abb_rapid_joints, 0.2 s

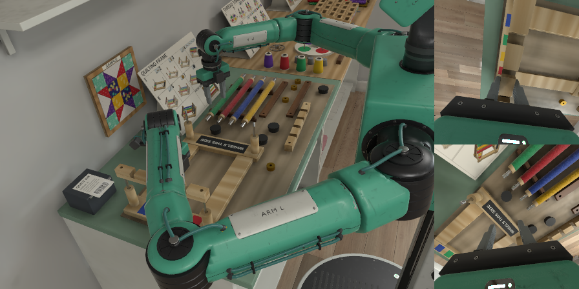R joints 85 42 -81 91 -93 96 -98, 643 -241 1013, 0 0 -100, -55 -83 0, 50. L joints 85 42 -84 102 87 -93 56, 587 189 990, 0 -1 -100, -8 -100 1, 28. Torso joints 646. Base. Camera 159 780 1677, 35 -71 -61, -92 -37 -10
T_ROB_R: MoveAbsJ [85.4,42.1,-80.7,90.9,-93.3,96.1,-98.1], vmax, fine, tool0;
T_ROB_R: g_MoveTo 50.1;
T_ROB_L: MoveAbsJ [85.0,41.6,-84.0,102.0,86.8,-93.0,55.8], vmax, fine, tool0;
T_ROB_L: g_MoveTo 27.7;
Set_torso [645.7];
Set_base [0.0,0.0,0.0];

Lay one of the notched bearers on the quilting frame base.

T_ROB_L: MoveAbsJ [84.4,41.6,-84.2,102.1,86.1,-92.5,55.8], vmax, fine, tool0;
T_ROB_L: g_MoveTo 0.5;
Set_base [0.1,0.0,0.0];
